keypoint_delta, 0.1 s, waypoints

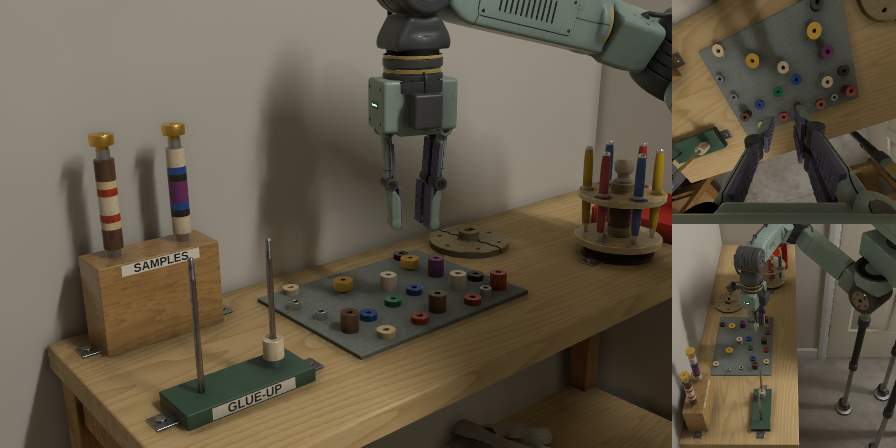R 79 246 818, 0 100 0, 96 0 28, 25. Camera 374, -1 30 95, 100 2 0

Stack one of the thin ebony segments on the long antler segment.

R568538567501500499500500502
